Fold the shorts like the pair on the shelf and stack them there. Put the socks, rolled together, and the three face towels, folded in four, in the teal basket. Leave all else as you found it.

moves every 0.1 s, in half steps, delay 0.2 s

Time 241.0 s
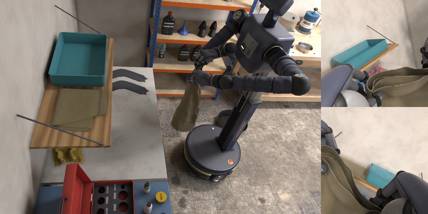C548 R584735549451582472415447494000t516535625i522550626m503547626r488547622l473549609e609762620 L578733516486587547586534463000t523445618i521429625m505459622r488445622l473413610e672670452

R500524502e500524500 L500524500e500524500
R500532502e500532500 L500530500e502532500
R500540500e500540500 L500538500e502540500
R502546500e502544502 L502544500e500546500
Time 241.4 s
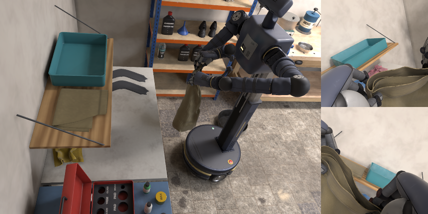C548 R584738549451582472415447494000t516535625i522550626m503547626r488547622l473549609e609767620 L578737516486587547586534463000t523445618i521429625m505459622r488445622l473413610e671675452

R502550500e503546506 L502548500e500548498
R500548502e503544506 L500546502e500546498
R500542502e500542502 L500542502e500542500
R500540502e500540500 L500538500e500540500
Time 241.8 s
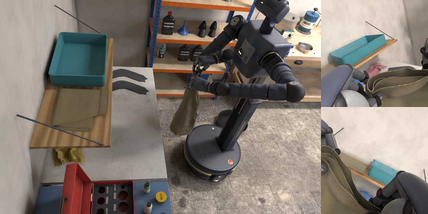C548 R584749549451582472415447494000t516535625i522550626m503547626r488547622l473549609e609777621 L579748515486587547586534463000t523445618i521429625m505459622r488445622l473413610e671685452

R500540502e500540500 L500540500e500540500
R500538502e500540498 L500538500e500540500
R500540500e500542498 L502538500e502540500
R502542500e500542500 L502540500e502542500
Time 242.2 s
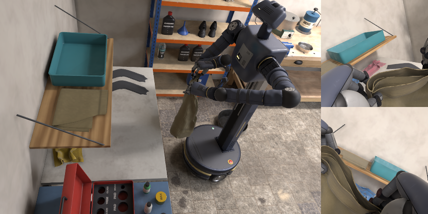C548 R584758549451582472415447494000t516535625i522550626m503547626r488547622l473549609e609786621 L578757516486587547586534463000t523445618i521429625m505459622r488445622l473413610e671694452

R502542502e500542500 L500540500e500542500
R500538502e500542498 L500538502e500540500
R500540502e500542500 L500540502e500542500
R500540500e500540500 L500540500e500542500
